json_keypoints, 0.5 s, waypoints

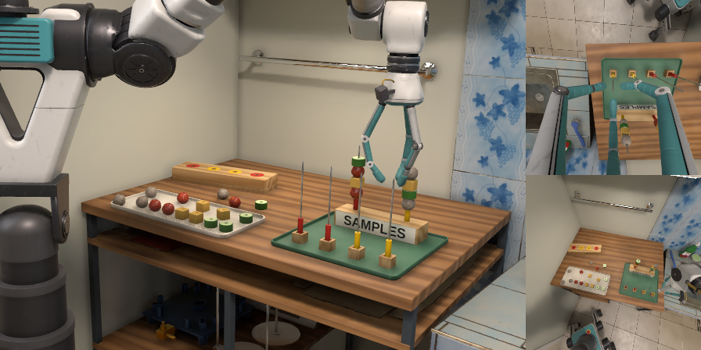R 118 -670 188, 0 0 -100, 94 33 0, 32, tips 0 -22 200, 19 11 199, -20 11 200. Base. Camera -1043 -327 501, 96 -7 -26, -7 -100 2
{"arm": {"points": [118.1, -670.4, 308.1, 93.3, -678.5, 188.1, 142.0, -661.3, 188.0], "thumb": [0.0, -22.1, 199.6], "index": [19.0, 11.3, 199.4], "middle": [-19.5, 11.1, 199.6]}, "base": [0.0, 0.0, 0.000]}

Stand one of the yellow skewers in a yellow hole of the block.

{"arm": {"points": [117.6, -670.5, 172.9, 92.7, -679.0, 53.0, 141.6, -661.7, 52.8], "thumb": [0.0, -22.3, 199.6], "index": [18.9, 11.1, 199.7], "middle": [-19.8, 11.2, 199.7]}, "base": [0.0, 0.1, 0.000]}
